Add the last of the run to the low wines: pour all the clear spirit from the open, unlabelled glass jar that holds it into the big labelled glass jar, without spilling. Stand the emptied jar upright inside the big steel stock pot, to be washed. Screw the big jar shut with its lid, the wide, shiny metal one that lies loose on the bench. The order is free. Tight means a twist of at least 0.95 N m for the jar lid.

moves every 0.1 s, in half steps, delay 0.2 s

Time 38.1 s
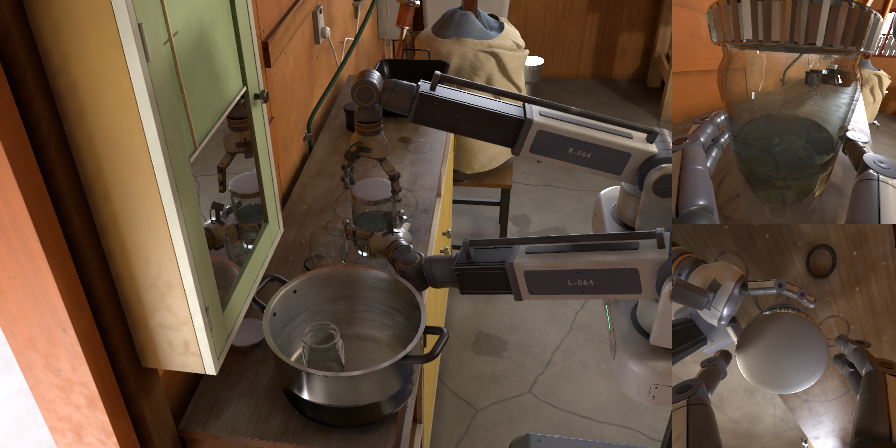C534 R508712584501600500419501559115t500432645i512564647m488564647e531657580 L508735584470512595595500530121t500570645i512431646m488432647e548720516

hold
R503494499 L503496495t500505500i500495500m500495500
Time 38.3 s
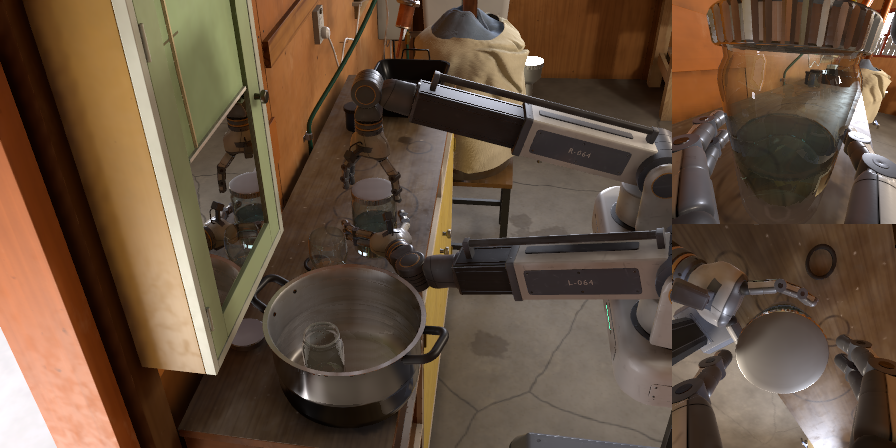C534 R508712584501600500419501559115t500433645i512565647m488565647e531657580 L508735583470512595595500530122t500570645i512431646m488431646e548720516

R503486499 L506496487498498499500
R506470499 L511492473496498499500
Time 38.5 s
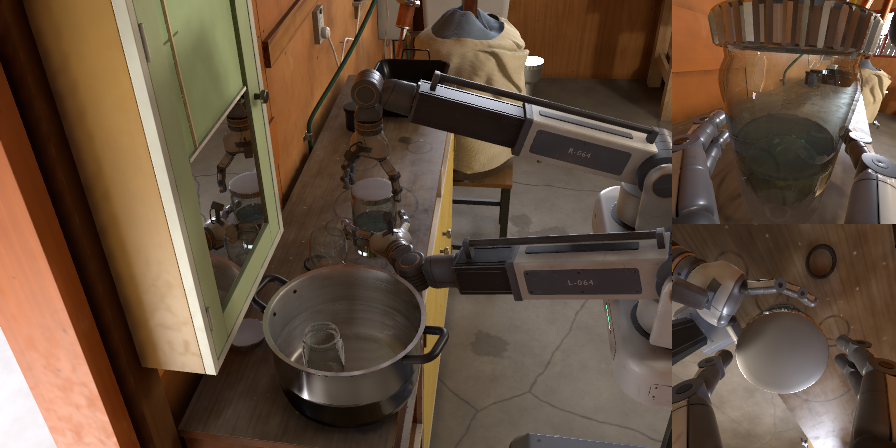C534 R508712584501600500419501559114t500433645i512565647m488565647e531657580 L508735583470512595595500530123t500571645i512430646m488431646e548720516

R511450498501500506500 L518486456494498498500
R523440494503500514500 L522476442491498496500
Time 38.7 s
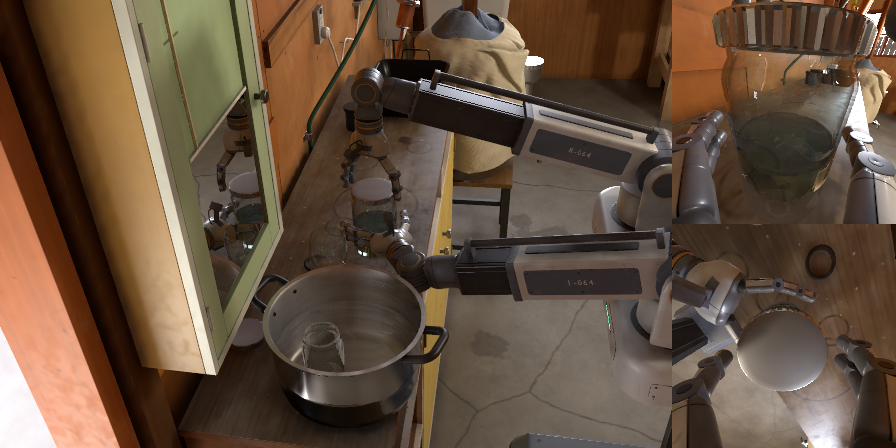C534 R508711584501600500419501559114t500433645i512565647m488565647e531656580 L508735582470513594595499531126t500575645i512426646m488426646e548720515

R540442491505500525500 L526464433485498494500
R551450489505500532500 L527450436480498494500
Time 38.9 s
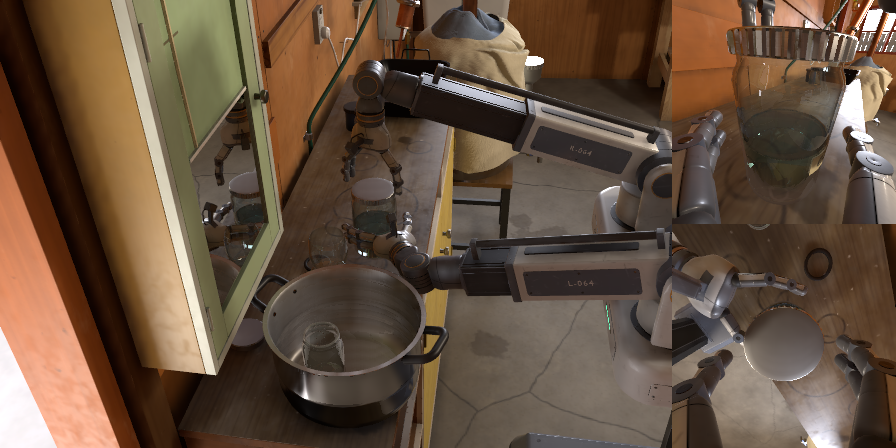C534 R509705583498600500419499559114t500433645i512565647m488565647e532653580 L510734577469515594595500531126t500575645i512425646m488426646e550718512

R557458488505500535500 L524440444475496490500
R556462489505500535500 L518440456475496490500
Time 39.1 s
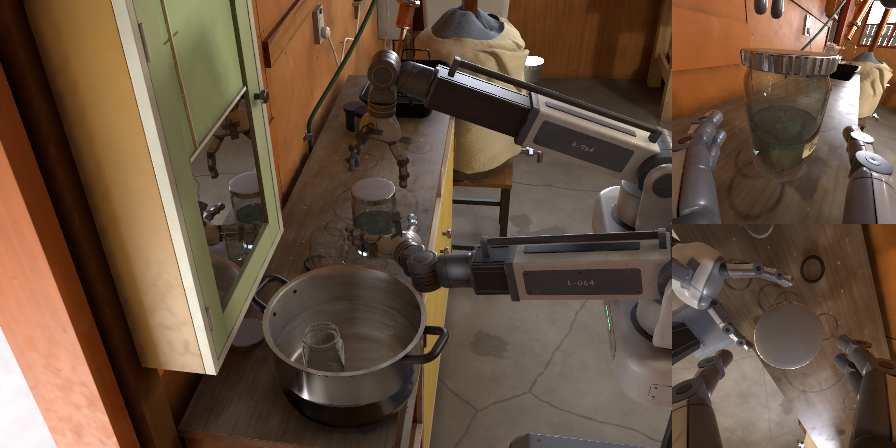C534 R513700583489599502420490559114t500433645i512565647m488565647e540648578 L512730570469522593595499532126t500575645i512425646m488426646e554713507

R551466489506500533500 L513454470481496492500
R543470490505500528500 L507472483491498496500
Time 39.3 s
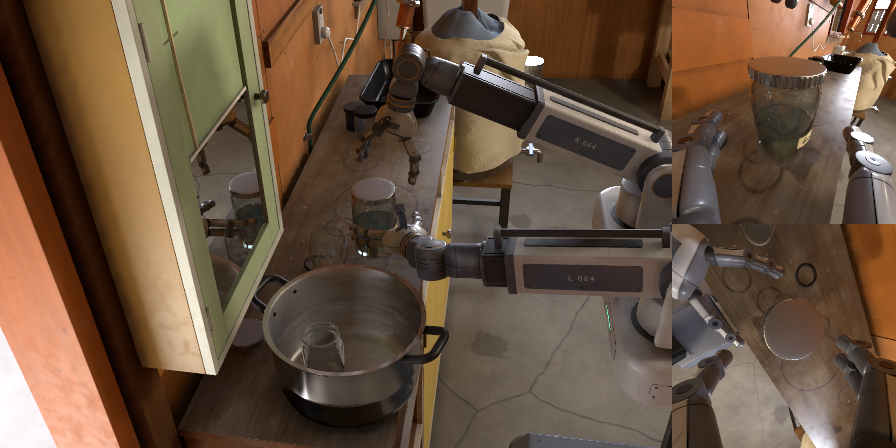C534 R518696581477597504422479558114t500433645i512565647m488565647e552646576 L514724565468531590594499534126t500576645i512425646m488426646e557705503

R529480493502500518500 L503488492496498499500
R517488497499500512500
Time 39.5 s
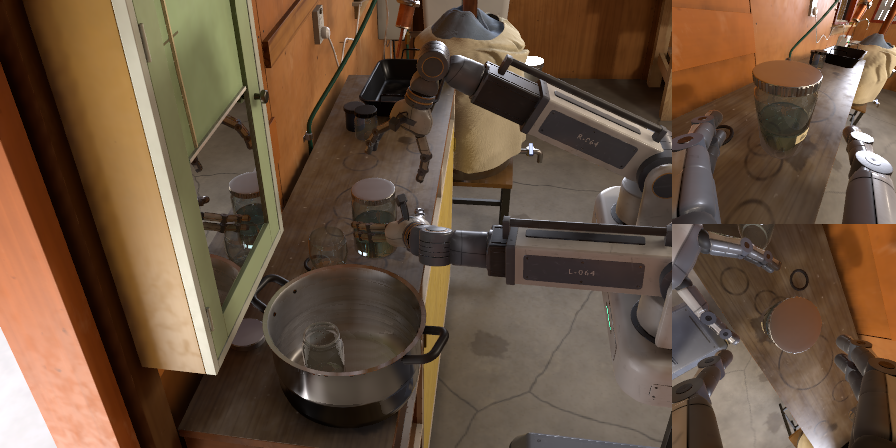C534 R522693580466594506424469558114t500433645i512565647m488565647e563646574 L515720562468537587594499535126t500576645i512425646m488426646e558697501

R508494498 L502498501500500500500
hold
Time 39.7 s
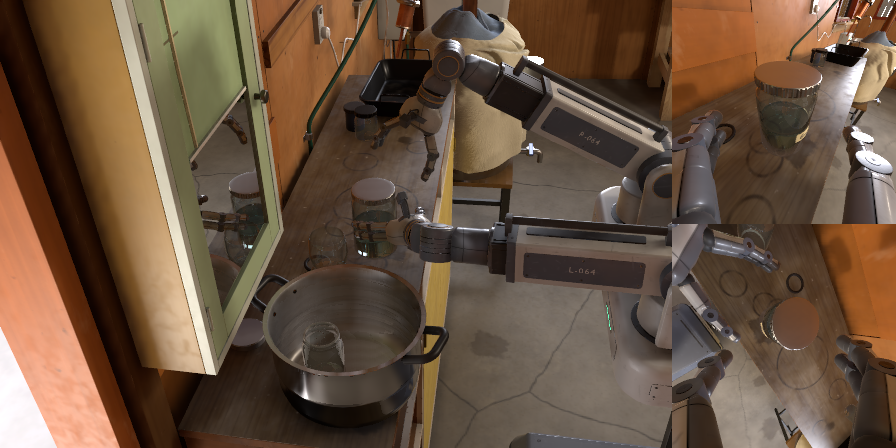C534 R525691580461592506426465558114t500433645i512565647m488565647e570646573 L515720561467538587593499536126t500576645i512425646m488426646e559695501

hold
hold
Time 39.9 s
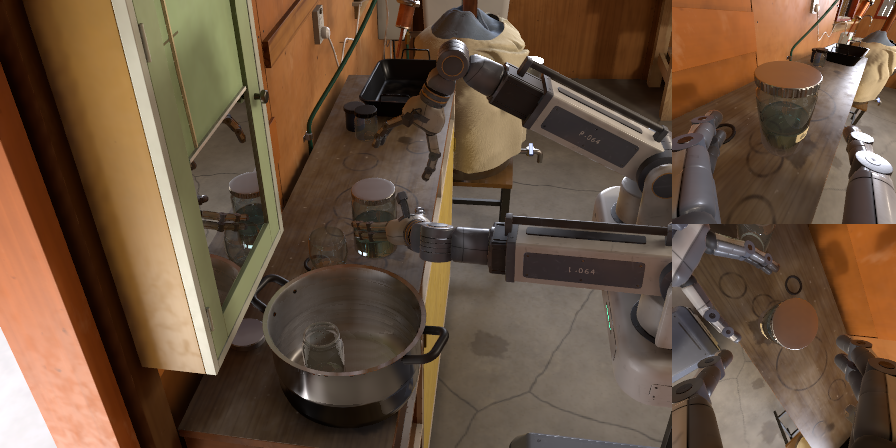C534 R525691580459591506427463558114t500433645i512565647m488565647e572647573 L515720562468538587594499535126t500576645i512425646m488426646e559695501

hold
hold
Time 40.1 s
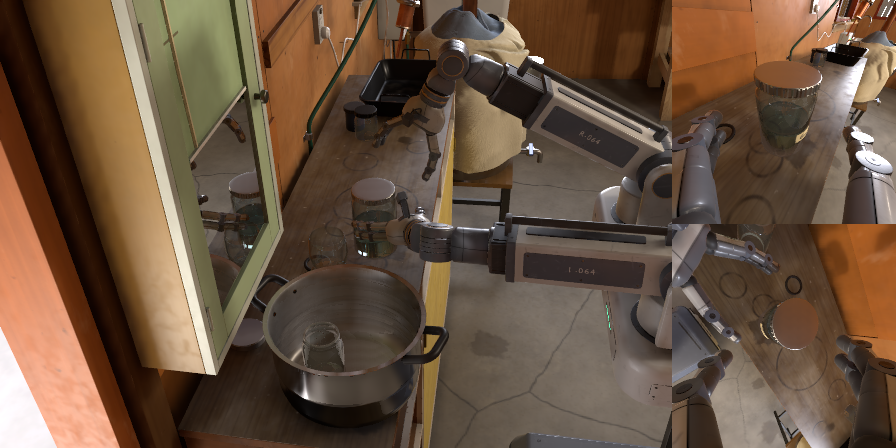C534 R525691580459591506427464558114t500433645i512565647m488565647e572647573 L515720562468538587594499535126t500576645i512425646m488426646e559695501

hold
hold
